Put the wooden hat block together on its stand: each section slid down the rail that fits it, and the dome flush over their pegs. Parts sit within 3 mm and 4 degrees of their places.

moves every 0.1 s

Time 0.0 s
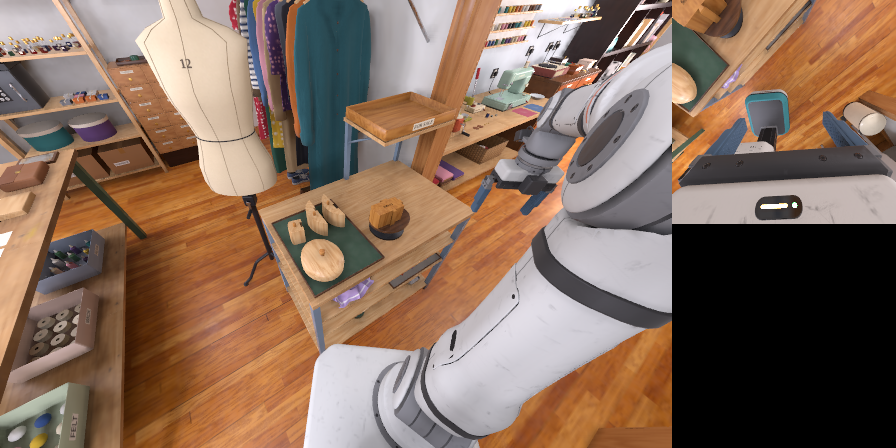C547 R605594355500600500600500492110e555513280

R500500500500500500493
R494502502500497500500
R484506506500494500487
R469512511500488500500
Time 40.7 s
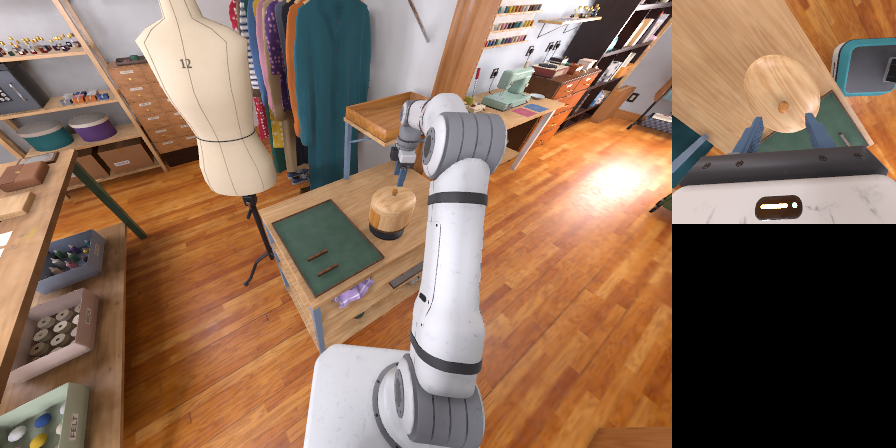C547 R559619424500600500497500400060e551540333

R500485500
R500493500
hold
hold
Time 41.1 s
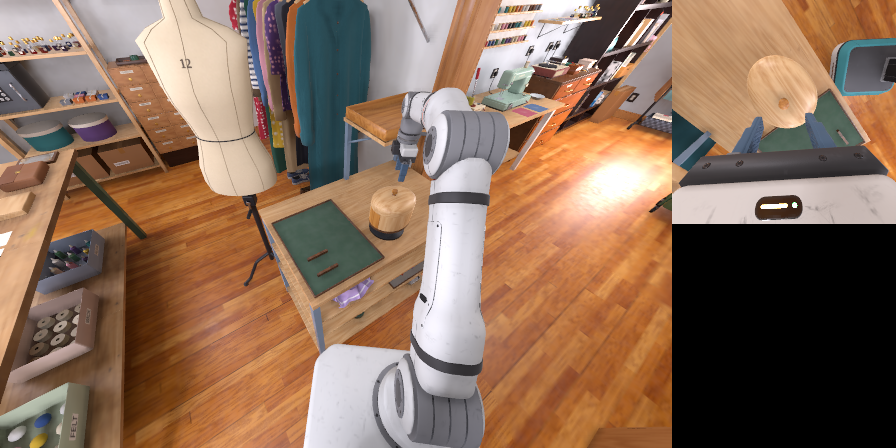C547 R559615424500600500497500400060e551539332

hold
hold
hold
hold
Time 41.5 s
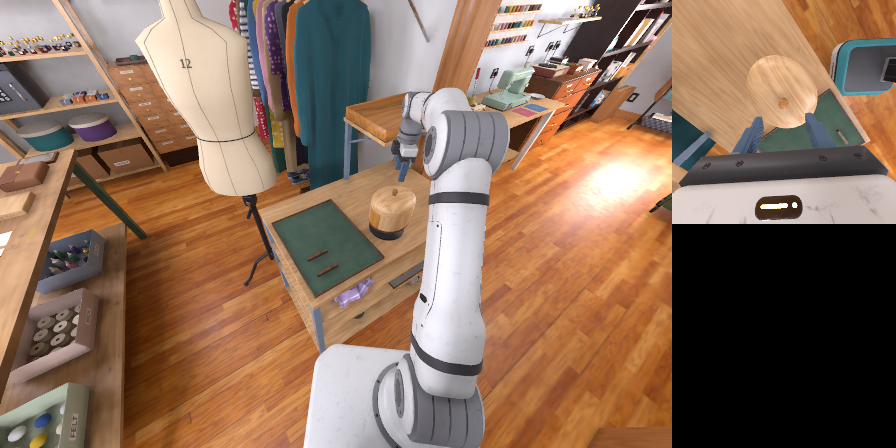C547 R559615424500600500497500400060e551539332

hold
hold
hold
hold
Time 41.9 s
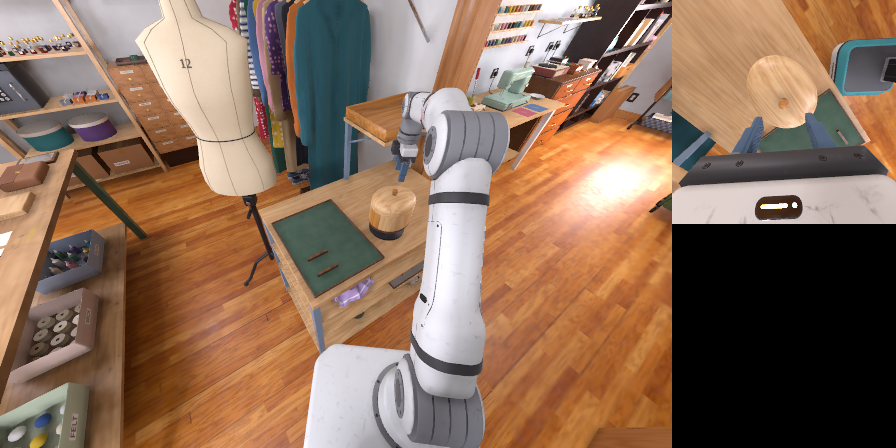C547 R559615424500600500497500400060e551539332

done
